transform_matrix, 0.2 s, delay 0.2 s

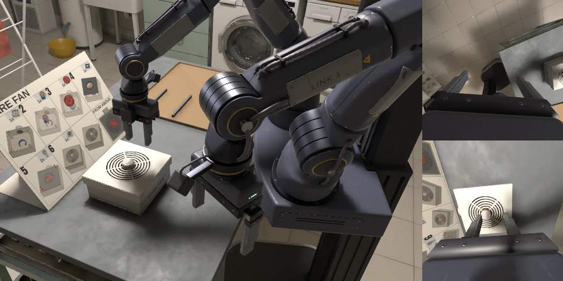R 491 32 171, 0 0 -100, -95 31 0, 48. L 250 424 321, 0 0 -100, 70 -71 0, 110. Base. Camera 249 834 805, 4 -79 -61, -100 -9 4
right matrix: -0.313 -0.950 0.004 0.491 -0.950 0.313 0.005 0.032 -0.006 -0.002 -1.000 0.171; gripper: 0.048
left matrix: 0.714 0.700 0.004 0.250 0.700 -0.714 -0.001 0.424 0.002 0.003 -1.000 0.321; gripper: 0.110
base: 0.000 0.000 0.000

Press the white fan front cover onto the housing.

right matrix: -0.313 -0.950 -0.001 0.461 -0.950 0.313 0.001 0.017 -0.001 0.001 -1.000 0.210
left matrix: 0.714 0.700 0.004 0.250 0.700 -0.714 0.001 0.424 0.004 0.002 -1.000 0.321
